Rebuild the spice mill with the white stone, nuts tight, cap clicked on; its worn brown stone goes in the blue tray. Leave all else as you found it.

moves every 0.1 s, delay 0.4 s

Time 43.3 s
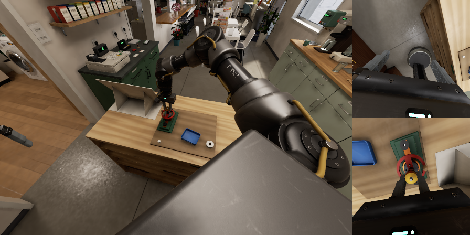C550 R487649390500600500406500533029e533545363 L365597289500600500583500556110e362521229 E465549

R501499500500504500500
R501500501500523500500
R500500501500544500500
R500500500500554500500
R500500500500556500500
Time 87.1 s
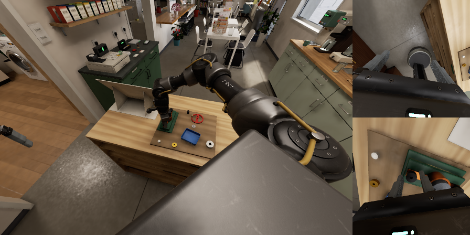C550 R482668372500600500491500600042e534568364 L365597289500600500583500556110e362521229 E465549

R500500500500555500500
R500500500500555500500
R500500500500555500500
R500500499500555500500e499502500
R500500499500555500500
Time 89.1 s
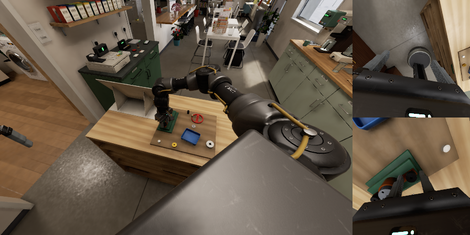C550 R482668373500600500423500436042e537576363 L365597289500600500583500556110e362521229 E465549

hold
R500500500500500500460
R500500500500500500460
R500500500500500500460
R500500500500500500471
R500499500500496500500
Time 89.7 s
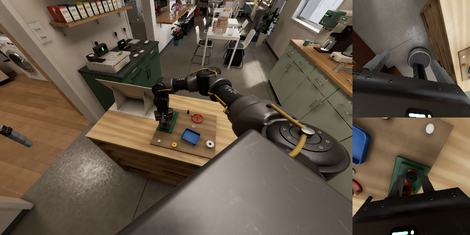C550 R482668372500600500404500471042e537578363 L365597289500600500583500556110e362521229 E465549

R500499500500477500500e499493501
R500499500500457500500
R500499500500446500500
R500499500500445500500e497488502
R500499500500444500500
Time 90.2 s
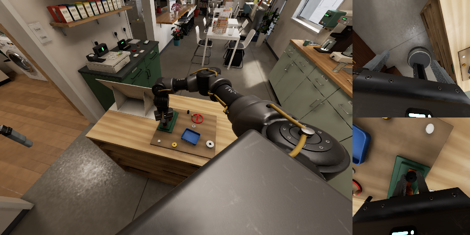C550 R482668372500600500409500458027e537577363 L365597289500600500583500556110e362521229 E465549

R500499500500444500500
R500499500500444500500e495487501
R500499500500445500500
R500499500500444500500
R500499500500445500500
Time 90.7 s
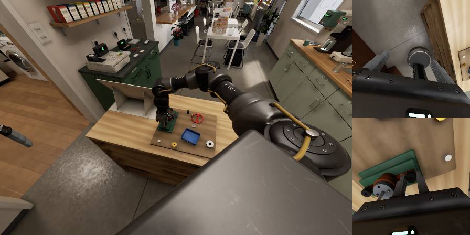C550 R482668372500600500477500403027e535572364 L365597289500600500583500556110e362521229 E465549

R500499500500445500500e493486500
R500499500500444500500
R500499499500444500500
R500499499500445500500
R500499499500445500500e495494500
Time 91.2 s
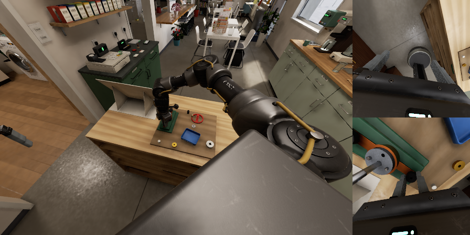C550 R482668372500600500572500430027e533565364 L365597289500600500583500556110e362521229 E465549

R500499499500444500500
R500499499500444500500e499500500
R500499499500444500500e502503500
R500499500500444500500
R500499500500445500500e499500500
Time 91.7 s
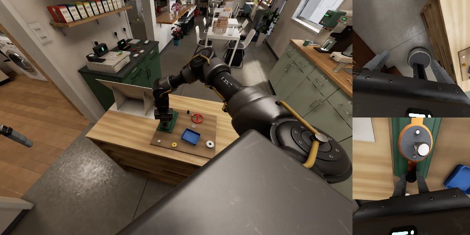C550 R482668372500600500597500525027e530561363 L365597289500600500583500556110e362521229 E465549

R500499500500445500500
R500499500500445500500e501501500
R500499500500445501500e504503501
R500499500500445501500
R500499500500444500500e499500500
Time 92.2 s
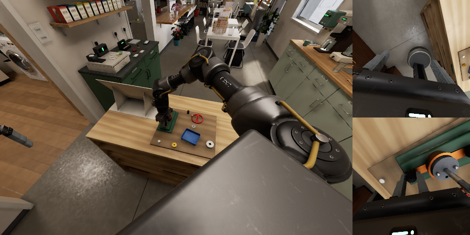C550 R482668372500600500517500598027e529560364 L365597289500600500583500556110e362521229 E465549

R500500500500444500500
R500499500500445500500
R500500500500448500500
R500500500500467500500
R500500500500488500500
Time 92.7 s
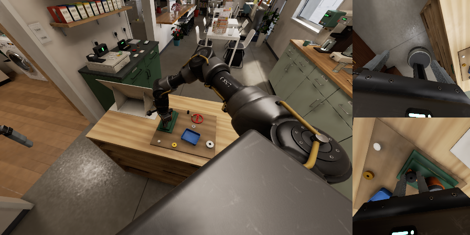C550 R482668372500600500425500566027e530561364 L365597289500600500583500556110e362521229 E465549

hold
hold
R500500500500500500515
hold
hold
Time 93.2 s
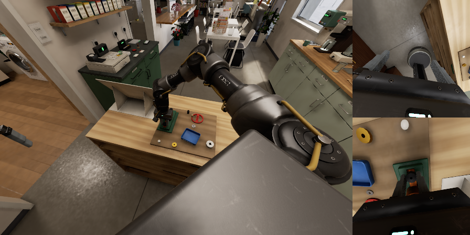C550 R482668372500600500402500522027e527557363 L365597289500600500583500556110e362521229 E465549

hold
R501500500500504500500
R501499500500523500500
R500499500500544500500
R500500500500554500500
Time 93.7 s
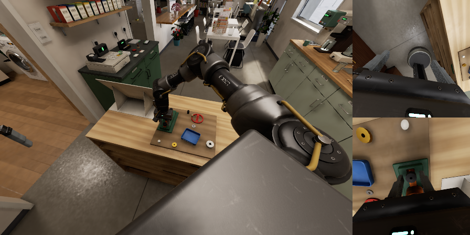C550 R482668372500600500402500522042e527557363 L365597289500600500583500556110e363521229 E465549

R501501500501556500500
R500500500500556500500
R500500499500556500500
R500500500500555500500
R500500500500556500500
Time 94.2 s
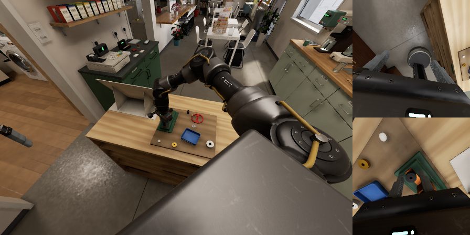C550 R482668372500600500443500582042e531562364 L365597289500600500583500556110e362521229 E465549

R500500500500557500500e503509500
R501500500500556500500
R500500500500556500500
R500500500500556500500
R500500499500556499500
